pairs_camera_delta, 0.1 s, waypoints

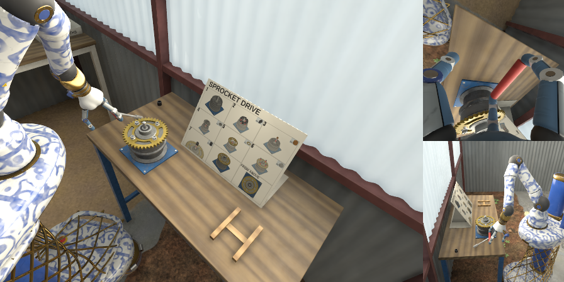R -425 -104 972, 18 50 85, 71 -66 24, 118, tips 0 -74 147, 56 30 148, -56 30 148. Base. Camera 756, 7 -69 -72

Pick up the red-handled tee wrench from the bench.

position x=+0 y=+0 z=+0 rotation rx=-0.5 ry=-0.4 rz=+0.2 grip=-14 thumb thumb_x=+0 thumb_y=+0 thumb_z=+0 index index_x=-8 index_y=-1 index_z=+1 middle middle_x=+8 middle_y=-1 middle_z=+1 | base forward=-1 left=+0 turn_left=+0.0
